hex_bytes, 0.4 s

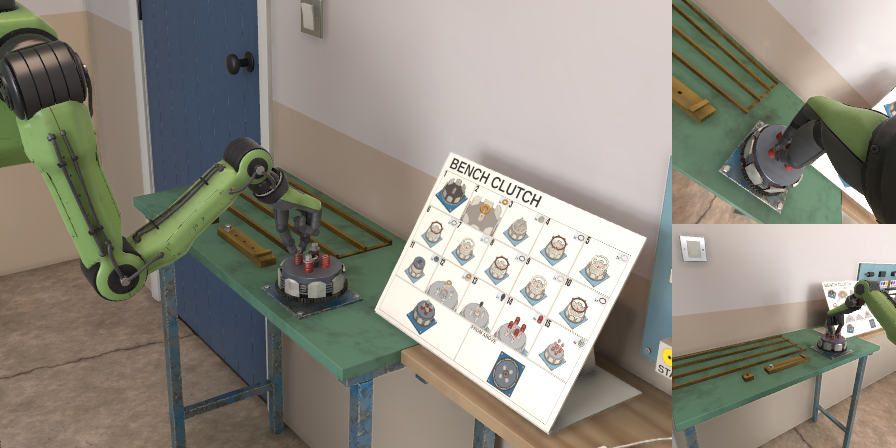R -65 746 1626, 5 100 -3, 78 -2 63, 0, tips 14 35 124, 16 56 125, 7 45 63, -10 43 56. Base. Camera 844, 0 40 92, 100 -1 0

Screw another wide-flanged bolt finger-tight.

800800800800800800F0779271584382D8E68468018008308007F1821800800800
